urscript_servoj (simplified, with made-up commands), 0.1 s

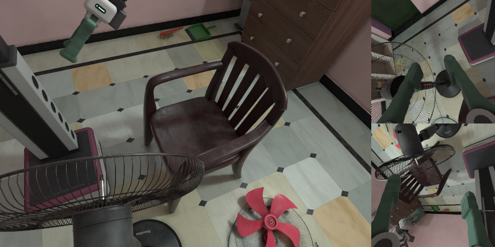R joints 77 3 45 -139 111 -105, 527 53 1223, -9 40 -91, -68 -69 -24, 100. L joints -31 83 100 -46 65 -128, 275 333 1103, 11 -73 -67, -95 11 -28, 38. Torso joints 910. Camera 696 385 1379, -51 27 -82, 39 92 6
right: servoj([1.3481, 0.0486, 0.7799, -2.4219, 1.9387, -1.8403])
right: rq_move(0)
left: servoj([-0.5362, 1.4537, 1.7394, -0.7951, 1.1302, -2.2421])
left: rq_move(159)
set_torso([0.910])

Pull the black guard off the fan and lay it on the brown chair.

left: servoj([-0.5628, 1.3918, 1.6986, -0.7039, 1.1202, -2.2054])
